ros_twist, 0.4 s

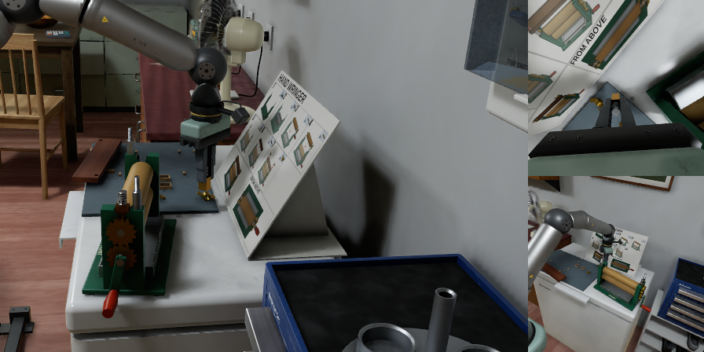R 652 -87 89, 1 1 -100, -68 -73 -1, 14. Base. Camera 489 -1316 563, 21 91 -36, 98 -21 6

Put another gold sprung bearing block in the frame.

twist: {linear: {x: -0.119, y: -0.045, z: 0.230}, angular: {x: 0.11, y: -0.04, z: 0.79}}
gripper: {position: 0.000}
cmd_vel: {linear: {x: 0.000, y: 0.000}, angular: {z: 0.000}}
